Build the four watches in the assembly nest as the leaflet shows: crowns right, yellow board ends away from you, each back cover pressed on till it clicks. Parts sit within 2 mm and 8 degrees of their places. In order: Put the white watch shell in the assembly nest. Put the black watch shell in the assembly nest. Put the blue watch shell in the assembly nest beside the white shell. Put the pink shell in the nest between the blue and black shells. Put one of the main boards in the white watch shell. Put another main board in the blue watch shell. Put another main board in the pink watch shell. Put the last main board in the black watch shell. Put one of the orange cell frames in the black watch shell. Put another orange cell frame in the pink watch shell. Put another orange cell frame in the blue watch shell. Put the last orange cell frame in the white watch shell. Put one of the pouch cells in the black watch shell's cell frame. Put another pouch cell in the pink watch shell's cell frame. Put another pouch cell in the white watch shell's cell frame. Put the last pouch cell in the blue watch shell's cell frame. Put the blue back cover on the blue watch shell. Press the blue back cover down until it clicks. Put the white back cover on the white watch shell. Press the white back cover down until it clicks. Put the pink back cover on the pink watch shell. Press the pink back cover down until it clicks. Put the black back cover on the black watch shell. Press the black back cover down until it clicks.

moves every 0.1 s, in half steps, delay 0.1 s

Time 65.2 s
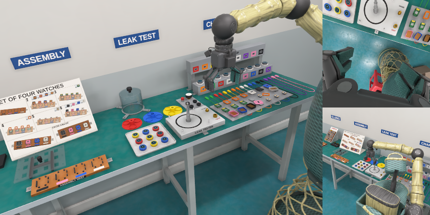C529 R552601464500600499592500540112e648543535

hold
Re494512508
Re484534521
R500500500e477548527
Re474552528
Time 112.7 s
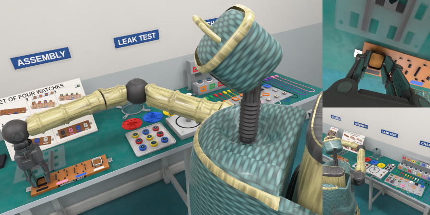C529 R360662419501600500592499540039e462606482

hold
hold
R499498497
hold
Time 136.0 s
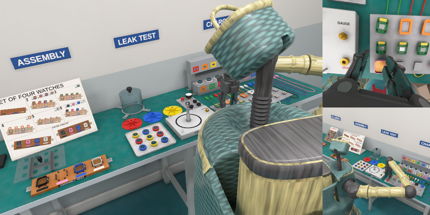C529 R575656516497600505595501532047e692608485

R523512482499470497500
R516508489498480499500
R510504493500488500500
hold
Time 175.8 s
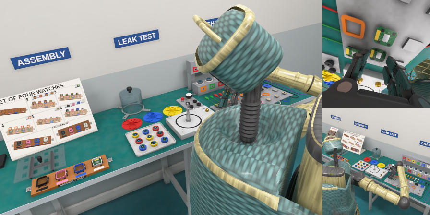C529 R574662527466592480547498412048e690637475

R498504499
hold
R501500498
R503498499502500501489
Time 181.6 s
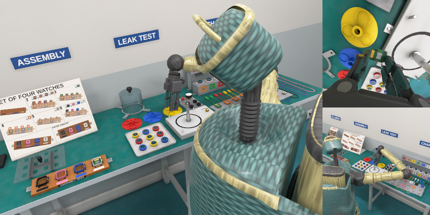C529 R491651520483598488549498413040e614619541

R382500451503504497500
R384502446502504496500e362486524
R388502441502502495500e359488516
R394500439504502495500e363484507
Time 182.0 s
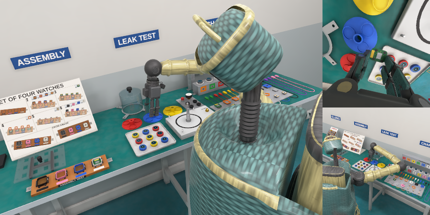C529 R466651509487599490547498412040e583615547

R393500435503504497500e365484499
R397500428503504497500
R398502424502502496500
R401502418502502496500
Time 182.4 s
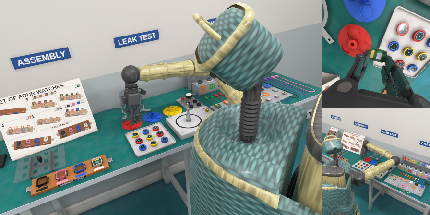C529 R443651495490599493545498411040e553611545

R403500413503504497500e370488468
R407500410504504495500
R410502407502502495500
R411500401502502496500e379486446
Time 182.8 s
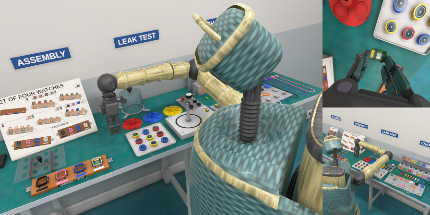C529 R422652476495600495543498410040e525607536

R414502394503502497500e379488437
R417502391503502497500e382488430
R424500391503504497500e392488428
R430504396502504496500
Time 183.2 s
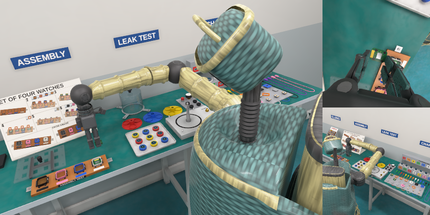C529 R403652453499600497541498409040e498604521

R441526410501502498500
R453546424501500498500
R470540449
R483520470500502500500
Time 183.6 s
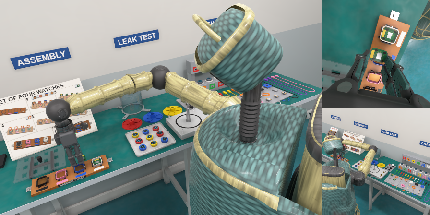C529 R391658434501600499540498408040e483606509

hold
R499500497
hold
hold
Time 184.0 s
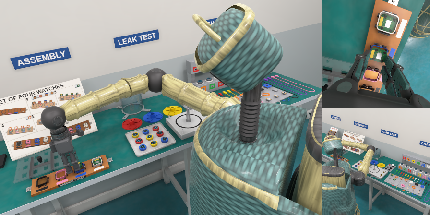C529 R390659432501600499539498408040e482606508

R502500501
R501500503
R503500503
hold
R502500501
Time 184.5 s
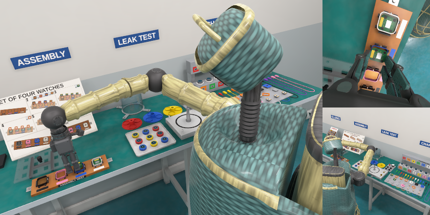C529 R390660433501600499539498408040e483606508

hold
hold
R500504500
R500506500
R503506499
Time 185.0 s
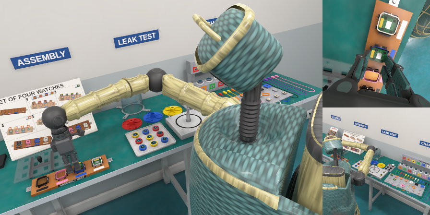C529 R390661433501600499539498408040e483606508

R503504499
hold
R498500499
hold
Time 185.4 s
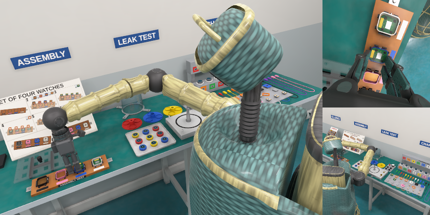C529 R390661433501600499539498408040e483606508

R499500497502498501500
hold
R501498498500500500500
R502498501500502500510e501508503
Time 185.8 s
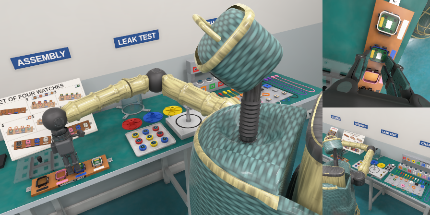C529 R390661432501600499540499408040e483606508

R500500500500500500507
hold
R500498500
hold
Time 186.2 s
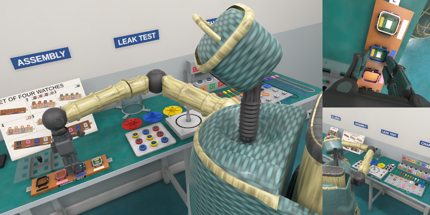C529 R390661432501600499540499408047e483607508

hold
R500500500
hold
hold
R500500500
hold
R499500497
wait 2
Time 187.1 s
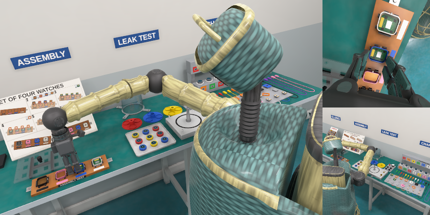C529 R390661432501600499540499408047e482607508

hold
R505488504500498500500
R510478511500492500500
R525476528500478500500
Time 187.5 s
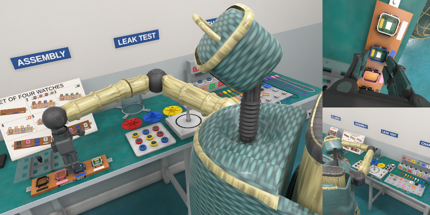C529 R392658434501600499544499410047e484606509

R540482544500464500494
R556476562500452500500
R564470572500444500500e571502558
R567478576500440500500e578512561
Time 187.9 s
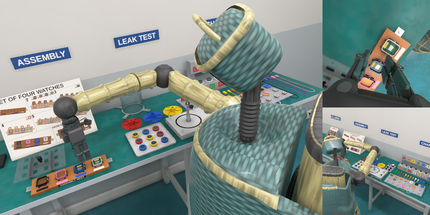C529 R402653446500600500570500429041e496605520

R566494578501440498500
R568500579501440498500
R570500579501440498500
R570498579501442498500e584516546
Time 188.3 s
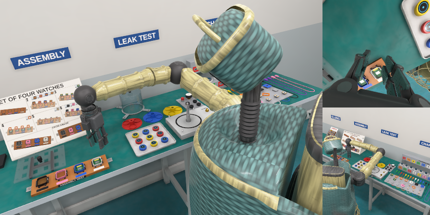C529 R417652463500600500594500467041e514607532

R568496579501442498500e584520542
R567494576501440498500e586516538
R569494577501440498500e587516535
R568496579501440498500
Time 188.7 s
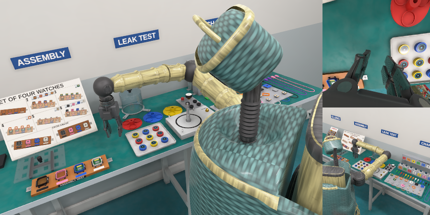C529 R434651482500600500599500517041e534611540

R566500578501440498500
R567500576501440498500
R568500574501442498500e589514518
R562500572501444498500e581518514
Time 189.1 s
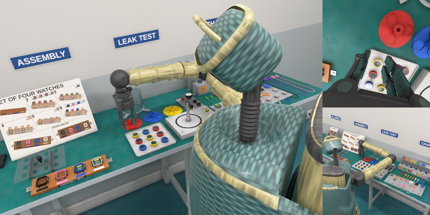C529 R447651496500600500585500553041e554614545

R553502563501450498500e572514510
R538502543501466498500e552504506
R522502523501480498500e525508502
R509500510e508506501
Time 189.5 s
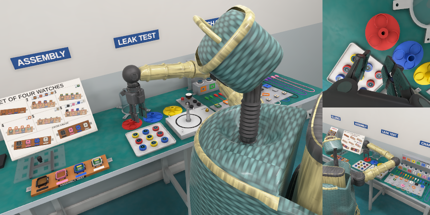C529 R456652506500600500567500574041e566617547

Re500502500
hold
hold
hold
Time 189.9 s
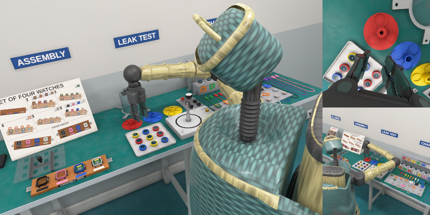C529 R457652507501600500567499575041e566617547

hold
R496498498
hold
hold
hold
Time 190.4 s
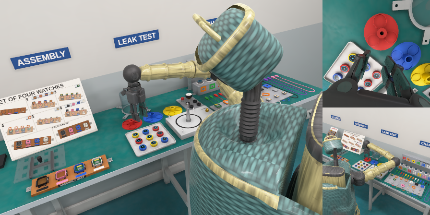C529 R456652507501600500567499574041e566617547

hold
B500500495
B500500484
B500500472
R504498502 B500500461
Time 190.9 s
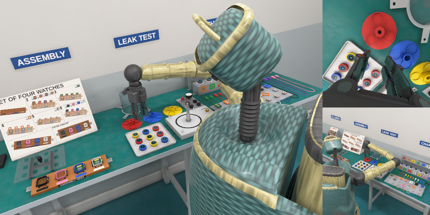C529 R461652510501600500569499572041e574617546

R504500502 B500500451
B500500442
R503500499 B500500434
B500500429
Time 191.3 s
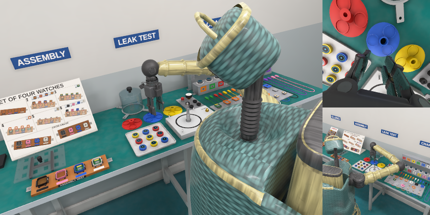C529 R485652523501600500579499561041e605617540

B500500424
R501498498 B500500423
B500500421
B500500423
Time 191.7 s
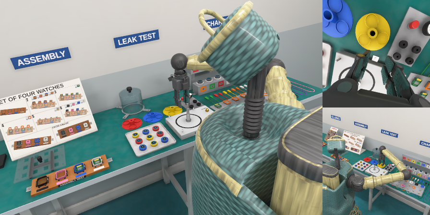C529 R524652534501600500591499541041e645617524

B500500425
B500500431
B500500438
B500500446
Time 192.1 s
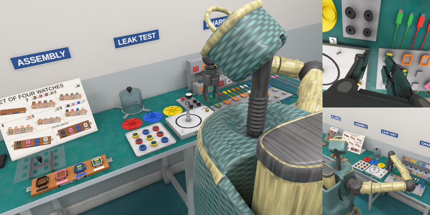C529 R562652537501600500598499520041e677617501

R497500501 B500500454
B500500464
R496500500 B500500476
B500500488
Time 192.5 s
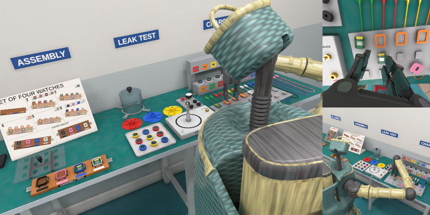C529 R584652535501600500600499508041e692617487

R494498499
R496498500
hold
hold
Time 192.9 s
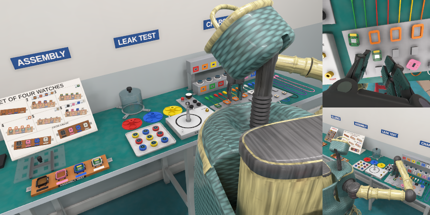C529 R586652534501600500600499506041e692617486

R500504500500494500500
R500508500500486500500
R500516500500478500500
R500520500500472500500
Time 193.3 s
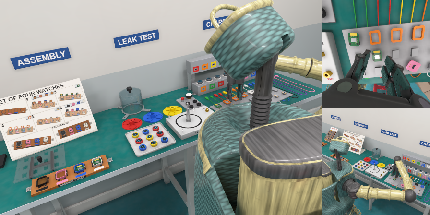C529 R586653535501600500599499513041e692617486

R500522500500470500500
R500520500502470501500
R500520500502472501500
R500518500500474500500
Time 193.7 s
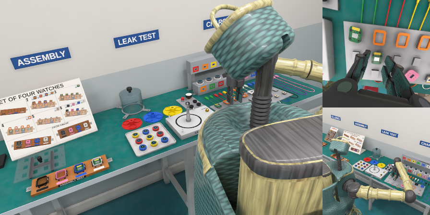C529 R586658535500600500594500535041e693619486

R500514500500482500500
R501506498500490500500e500510500
R501502498
R500500500
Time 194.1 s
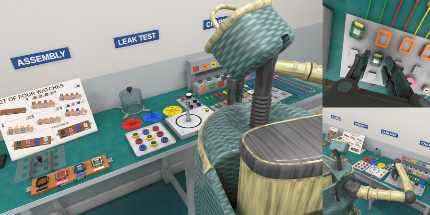C529 R586660535500600500589500546041e694621486

hold
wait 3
R501500498
hold
hold
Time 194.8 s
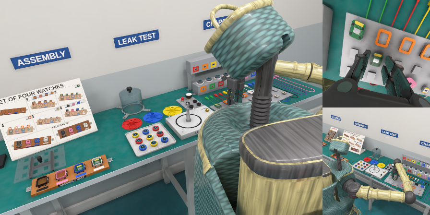C529 R586661534500600500589500546041e694621485

hold
R500506500
R500512500
R500514500
R500512500
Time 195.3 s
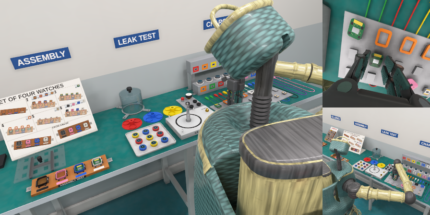C529 R587663535500600500589500546041e694622485

R500508500
R498504499
hold
R498500499501498498489
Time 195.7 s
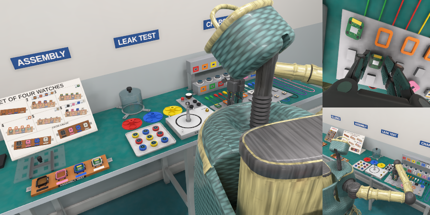C529 R587664535500600500589500546041e694622485

hold
R500498500500500500500
hold
hold
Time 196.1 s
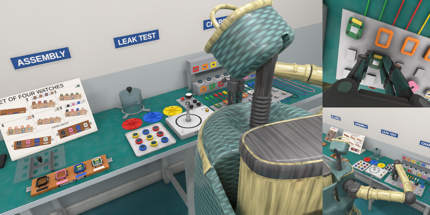C529 R587664535501600500589499546033e694622485

R498500499500500500496
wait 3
R494488499
R486476498500504500500
R464474497500508500500
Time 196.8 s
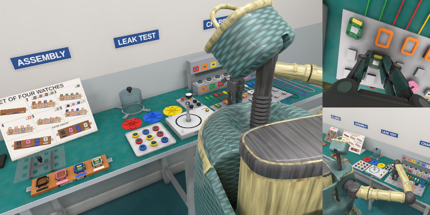C529 R586662535501600500589499546033e693621486

R441480495500510500500e456490535
R418482496500514500500e437492548
R408478496500518500500e426488552
R404470494500520500500e420478552
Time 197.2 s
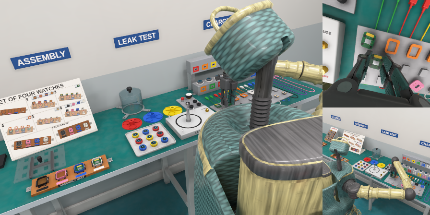C529 R572658534501600500593499537033e681618496

R402466494500518500500e419482549
R401474495502518501500
R402492494502518501500
R399500495500518500500
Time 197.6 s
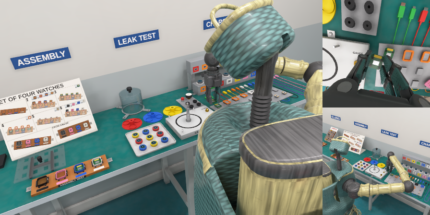C529 R551652533501600500597499524033e662614506

R401500495499520502500e412494535
R402500494501520503500e409498532
R402498494502518501500e413494527
R402496494502518501500e408492525
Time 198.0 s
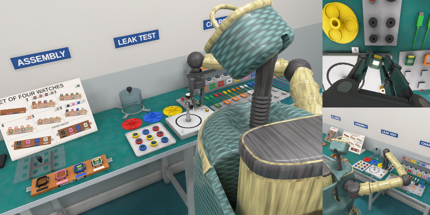C529 R529652532501600500600499509033e643612513

R402496494500518500500
R410500495499518502500
R421500495501516503500
R444500497502512501500
